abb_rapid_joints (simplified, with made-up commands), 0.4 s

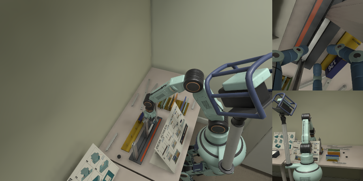R joints 2 17 113 1 40 8, 419 -16 117, 0 0 -100, 98 -18 0, 41, tips 0 -28 146, 24 14 147, -25 14 147. Torso joints 224. Base. Camera 229 728 1266, 24 -65 -72, -96 -27 -8
MoveAbsJ [2.2,16.6,113.1,0.8,40.3,7.6], v10, fine, tool0;
g_MoveTo 40.6;
Set_thumb [0.0,-28.2,146.4];
Set_index [24.5,14.0,147.0];
Set_middle [-24.9,13.8,147.0];
Set_torso [224.4];
Set_base [0.0,0.0,0.0];

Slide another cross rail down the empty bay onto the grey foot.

MoveAbsJ [6.5,15.4,102.0,1.5,53.0,8.9], v200, fine, tool0;
g_MoveTo 40.7;
Set_thumb [0.0,-28.4,147.1];
Set_index [24.6,14.7,147.3];
Set_middle [-24.7,13.8,147.0];
Set_base [0.1,0.0,0.0];
